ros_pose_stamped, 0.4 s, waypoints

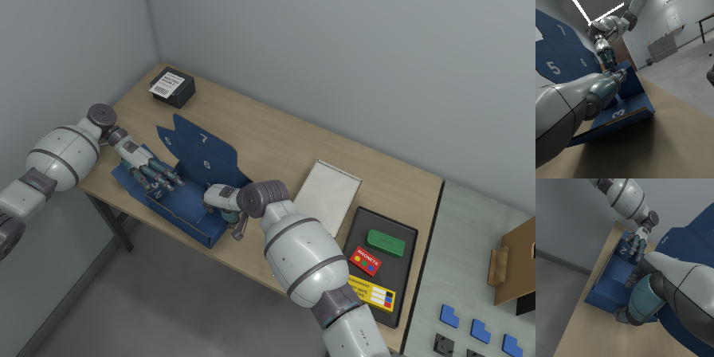R 664 30 72, 0 5 -100, 17 98 5, 32, tips 22 22 153, 21 94 155, 9 55 93. L 688 297 -7, -13 -44 -89, 2 90 -44, 35, tips 72 -128 92, 38 -177 120, 6 -190 125. Base. Camera 284 -232 987, 52 18 -84, 45 -89 8
right_pose: {position: {x: 0.6640, y: 0.0299, z: 0.0721}, orientation: {x: -0.087, y: -0.996, z: -0.026, w: 0.001}}
right_gripper: {position: 0.0321}
right_thumb: {thumb_x: 0.0216, thumb_y: 0.0218, thumb_z: 0.1528}
right_index: {index_x: 0.0214, index_y: 0.0943, index_z: 0.1545}
right_middle: {middle_x: 0.0087, middle_y: 0.0545, middle_z: 0.0927}
left_pose: {position: {x: 0.6876, y: 0.2973, z: -0.0067}, orientation: {x: -0.025, y: -0.972, z: 0.226, w: 0.060}}
left_gripper: {position: 0.0349}
left_thumb: {thumb_x: 0.0718, thumb_y: -0.1282, thumb_z: 0.0915}
left_index: {index_x: 0.0375, index_y: -0.1767, index_z: 0.1197}
left_middle: {middle_x: 0.0062, middle_y: -0.1903, middle_z: 0.1249}
base: {forward: 0.0000, left: 0.0000, turn_left: 0.000}

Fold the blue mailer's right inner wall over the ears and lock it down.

right_pose: {position: {x: 0.6655, y: 0.0299, z: 0.0672}, orientation: {x: -0.092, y: -0.996, z: -0.021, w: 0.005}}
right_gripper: {position: 0.0172}
right_thumb: {thumb_x: 0.0216, thumb_y: 0.0289, thumb_z: 0.1528}
right_index: {index_x: 0.0216, index_y: 0.0892, index_z: 0.1542}
right_middle: {middle_x: 0.0088, middle_y: 0.0545, middle_z: 0.0897}
left_pose: {position: {x: 0.6866, y: 0.3043, z: -0.0157}, orientation: {x: -0.022, y: -0.975, z: 0.212, w: 0.068}}
left_gripper: {position: 0.0199}
left_thumb: {thumb_x: 0.0721, thumb_y: -0.1282, thumb_z: 0.0914}
left_index: {index_x: 0.0391, index_y: -0.1751, index_z: 0.1215}
left_middle: {middle_x: 0.0042, middle_y: -0.1832, middle_z: 0.1324}
base: {forward: 0.0000, left: -0.0001, turn_left: 0.000}
